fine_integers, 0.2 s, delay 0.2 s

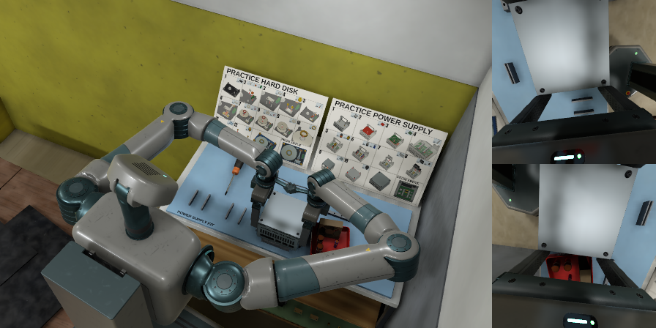R 520 -293 75, 0 1 -100, 99 13 0, 118. L 498 -120 77, -1 2 -100, -99 -13 1, 118. Base. Camera -365 -507 1496, 55 29 -78, 51 -86 4
52049,-29328,7532,-20680,-23495,-108,11783,49794,-12016,7737,-23537,20699,256,11750,0,0,0

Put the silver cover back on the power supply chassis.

52007,-28930,7247,-20670,-23512,-161,11765,49842,-12657,7456,-23570,20729,231,11760,-3,-6,-5
